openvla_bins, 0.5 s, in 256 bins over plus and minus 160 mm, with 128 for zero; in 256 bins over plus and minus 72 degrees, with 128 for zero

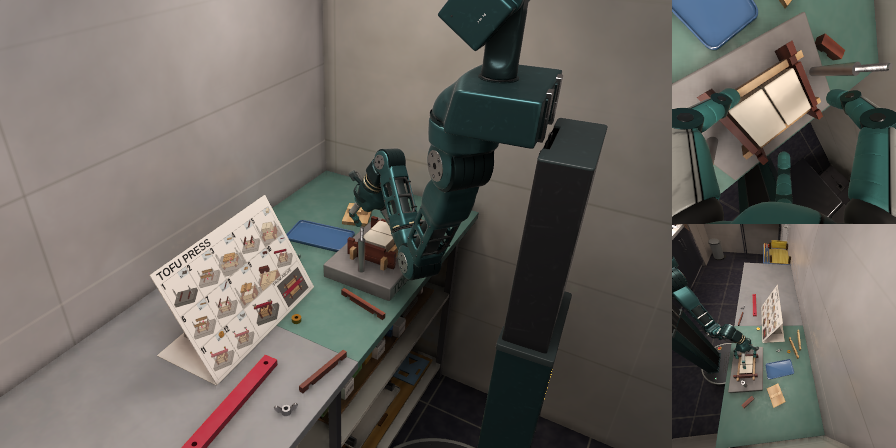R 129 -17 1627, 26 56 79, 96 -20 -17, 112, tips 0 -65 152, 55 32 153, -57 33 153. Base. Camera 1001, -1 -85 -53

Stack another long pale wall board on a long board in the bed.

101 113 126 125 128 134 152 128 139 128 119 123 128 136 123 128 128 128 128
